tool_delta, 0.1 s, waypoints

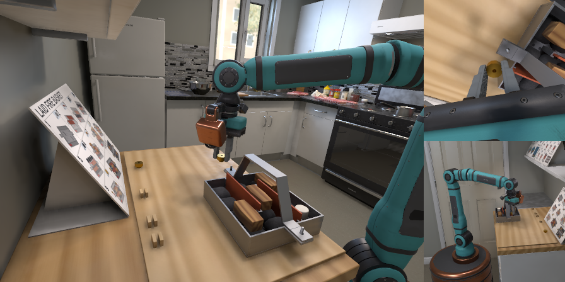R 47 247 604, -1 100 1, 89 1 -46, 25. Camera 355, 2 32 95, 100 -7 0

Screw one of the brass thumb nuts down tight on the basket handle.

R514528508499500472486
